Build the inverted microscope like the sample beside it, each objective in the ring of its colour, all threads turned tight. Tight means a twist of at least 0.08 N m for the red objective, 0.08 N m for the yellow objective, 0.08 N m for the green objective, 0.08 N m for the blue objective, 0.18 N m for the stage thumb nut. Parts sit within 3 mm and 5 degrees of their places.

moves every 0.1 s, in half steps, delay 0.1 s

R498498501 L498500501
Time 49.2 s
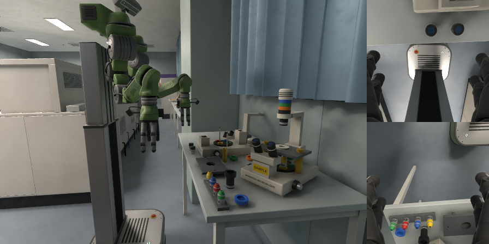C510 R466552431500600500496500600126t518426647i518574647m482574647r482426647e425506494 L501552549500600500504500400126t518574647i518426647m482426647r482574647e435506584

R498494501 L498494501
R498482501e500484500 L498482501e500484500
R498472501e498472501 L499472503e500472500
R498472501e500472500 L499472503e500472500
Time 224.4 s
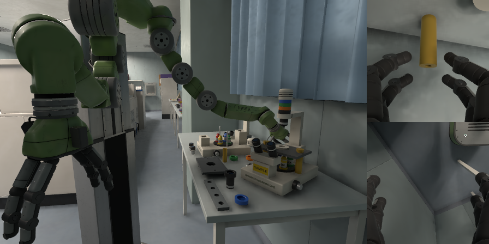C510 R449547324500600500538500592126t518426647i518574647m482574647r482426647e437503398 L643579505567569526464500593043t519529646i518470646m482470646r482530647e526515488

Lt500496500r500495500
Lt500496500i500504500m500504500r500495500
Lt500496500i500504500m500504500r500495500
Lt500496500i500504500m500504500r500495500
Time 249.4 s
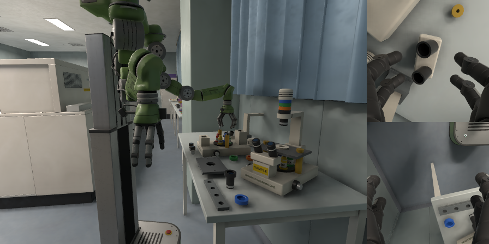C510 R473547387500600500514500599126t518426647i518574647m482574647r482426647e443502456 L577568587499600499427500569071t519544647i518457646m482458647r482543647e503507565

L499522503503510497500
hold
hold
hold
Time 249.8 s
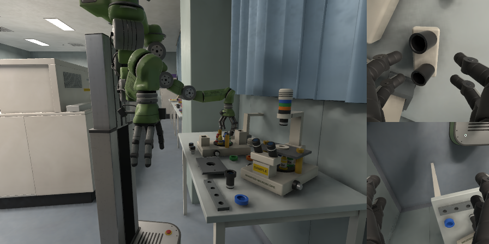C510 R473547387500600500514500599126t518426647i518574647m482574647r482426647e443502456 L578574589500600500436500577070t518543647i518457646m482458647r482543647e505507566

L500500500
hold
L499510498t500495500i500505500m500505500r500495500
L503528497
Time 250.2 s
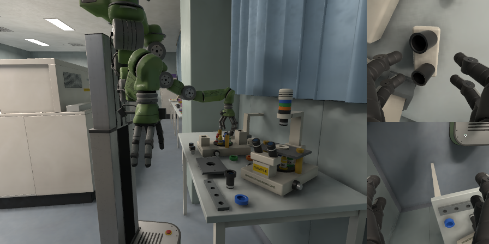C510 R473547387500600500514500599126t518426647i518574647m482574647r482426647e443502456 L578574589500600500436500577070t518543647i518457646m482458647r482543647e505507566

L503544497t500495500i500505500m500505500r500495500
L503550497t500495500i500505500m500505500r500495500
L499552498t500495500i500505500m500505500r500495500
L497550499t500495500i500505500m500505500r500495500
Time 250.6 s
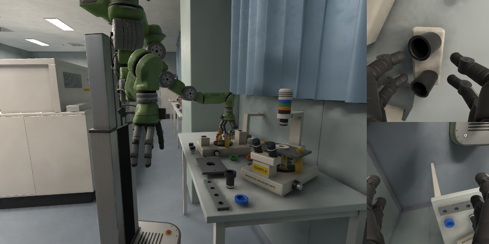C510 R473547387500600500514500599126t518426647i518574647m482574647r482426647e443502456 L579581589500600500436500576060t518538647i518462646m482462647r482538647e506508567

L497536499t500495500i500505500m500505500r500495500
L498514501t500495500i500505500m500505500r500495500
L498502501t500499500i500505500m500505500r500495500
Lt500499500i500501500m500501500r500499500
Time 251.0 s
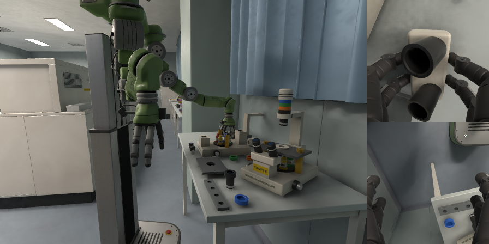C510 R473547387500600500514500599126t518426647i518574647m482574647r482426647e443502456 L580590589500600500436500577049t518532647i518467647m482468647r482533647e508509567

Lt500489497i500515496m500515496r500486496
Lt500479494i500528491m500528491r500472491
Lt500473490i500537485m500537485r500463485
Li500536486r500464486
Lr500465486
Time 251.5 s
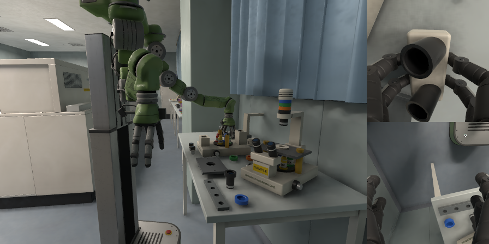C510 R473547387500600500514500599126t518426647i518574647m482574647r482426647e443502456 L579590589500600500436500576044t518530646i518470646m482470646r482530646e508509567

Lt500475491
hold
L499496496
hold
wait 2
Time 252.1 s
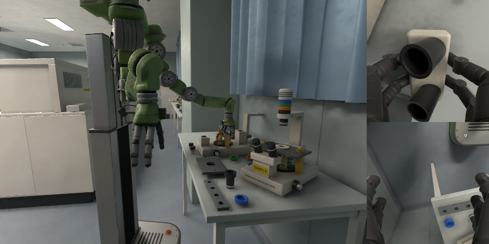C510 R473547387500600500514500599126t518426647i518574647m482574647r482426647e443502456 L579590588500600500436500576043t518529646i518470646m482470646r482529646e507509567

L497472499500504500500
L494444494502510499500
L484410484504528499500
L471388470506546500500
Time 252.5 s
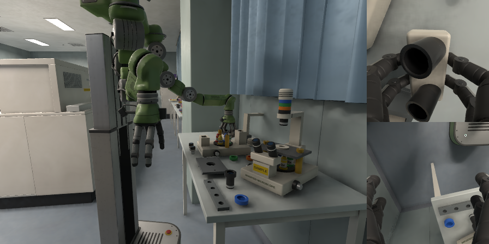C510 R473547387500600500514500599126t518426647i518574647m482574647r482426647e443502456 L579583588500600501440499580043t518529646i518470646m482470646r482529646e506509566

L461376458506562500500
L454382450505574503500
L446394440506584504500
L441408429504592505500
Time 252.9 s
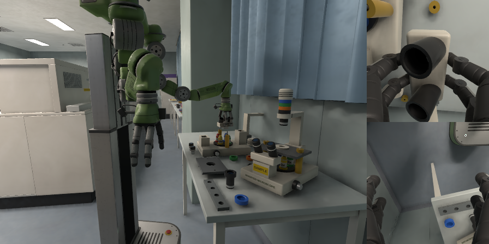C510 R473547387500600500514500599126t518426647i518574647m482574647r482426647e443502456 L572562580502600505475496597043t518529646i518470646m482470646r482529646e496508561

L432436415503598508500
L428460402503602508500
L433486392501602508500
L439502385499600509500
